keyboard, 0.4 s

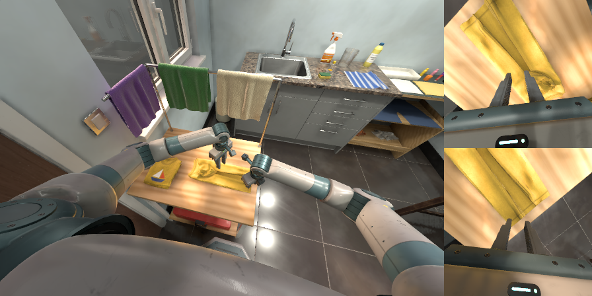R 158 748 336, 3 99 14, 88 -9 47, 33. L -6 731 449, 0 100 -1, -67 0 -74, 33. Base. Head 14 52. Camera 1618, 0 79 61, 100 0 0

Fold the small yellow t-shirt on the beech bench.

R> a2 f2 s1 i2 e10 j1 L> d31 f2 w7 k1 e15
